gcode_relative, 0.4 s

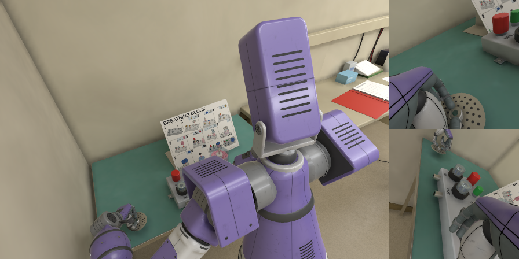R 279 -101 102, 0 0 -100, 51 86 0, 50, tips 15 14 124, 23 79 125, 7 79 125, -10 40 66. L 329 411 41, -6 -25 -96, -97 23 0, 6, tips 18 -31 107, 18 -61 108, 6 -43 68, -10 -41 60. Base. Camera -256 347 910, 73 -31 -61, -43 -90 -7

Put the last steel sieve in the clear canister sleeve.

T1 G91 G1 X0.0 Y0.0 Z0.0 A0.0 B0.0 C0.0 S49.5
T2 G91 G1 X20.0 Y-79.9 Z41.7 A0.3 B0.0 C-6.2 S0.0
T2 M100 (middle) 0.0 0.0 -3.4
T2 M100 (ring) 0.0 -1.2 -2.8
